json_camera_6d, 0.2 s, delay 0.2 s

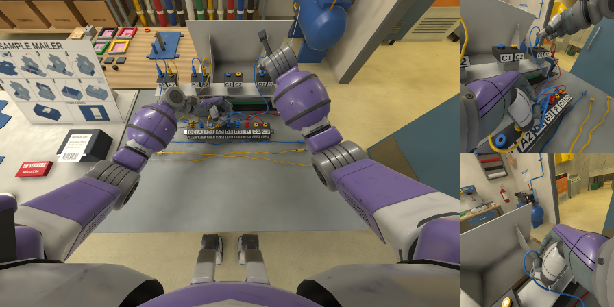R 125 -339 589, -43 -23 88, 82 -52 26, 2, tips 17 34 106, 18 58 108, 6 43 74, -10 40 66. L 0 -133 608, 65 61 46, -46 79 -40, 2, tips 17 -34 106, 18 -58 108, 6 -43 74, -10 -41 66. Base. Head 0 63. Camera 559, 0 -45 -89
{"right": {"position": [0.125, -0.339, 0.589], "rotation": [-0.392, -0.827, -0.404, 0.816, -0.515, 0.263], "gripper": 0.002, "thumb": [0.017, 0.034, 0.106], "index": [0.018, 0.058, 0.108], "middle": [0.006, 0.043, 0.074], "ring": [-0.010, 0.040, 0.066]}, "left": {"position": [0.000, -0.133, 0.608], "rotation": [0.608, -0.051, -0.793, -0.457, 0.794, -0.401], "gripper": 0.002, "thumb": [0.017, -0.034, 0.106], "index": [0.018, -0.058, 0.108], "middle": [0.006, -0.043, 0.074], "ring": [-0.010, -0.041, 0.066]}, "base": [0.000, 0.000, 0.000], "head": [0.001, 1.100]}

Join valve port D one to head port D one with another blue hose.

{"right": {"position": [0.125, -0.334, 0.600], "rotation": [-0.392, -0.826, -0.404, 0.816, -0.516, 0.263], "gripper": 0.000, "thumb": [0.019, 0.038, 0.104], "index": [0.019, 0.053, 0.106], "middle": [0.005, 0.043, 0.074], "ring": [-0.010, 0.040, 0.065]}, "left": {"position": [0.001, -0.126, 0.619], "rotation": [0.606, -0.052, -0.793, -0.457, 0.794, -0.401], "gripper": 0.000, "thumb": [0.017, -0.035, 0.106], "index": [0.018, -0.057, 0.108], "middle": [0.005, -0.043, 0.074], "ring": [-0.010, -0.040, 0.066]}, "base": [0.000, 0.000, 0.000], "head": [0.003, 1.097]}
